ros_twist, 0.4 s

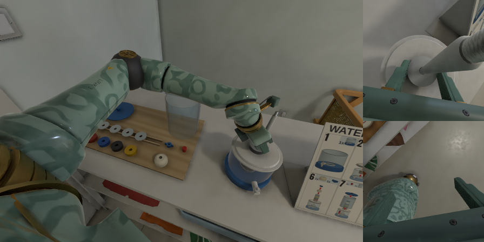R 296 -386 736, 0 0 -100, -13 -99 0, 110. L 559 26 952, 42 -38 -82, -68 -74 0, 52. Base. Head 36 42. Camera 151 49 1337, 60 44 -67, 59 -81 0

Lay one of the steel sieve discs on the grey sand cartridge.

right_twist: {linear: {x: 0.000, y: 0.000, z: 0.000}, angular: {x: 0.00, y: 0.00, z: 0.00}}
right_gripper: {position: 0.110}
left_twist: {linear: {x: -0.001, y: 0.002, z: -0.001}, angular: {x: 0.00, y: 0.00, z: 0.00}}
left_gripper: {position: 0.067}
cmd_vel: {linear: {x: 0.000, y: 0.000}, angular: {z: 0.000}}
head: {pan: 0.00, tilt: 0.00}
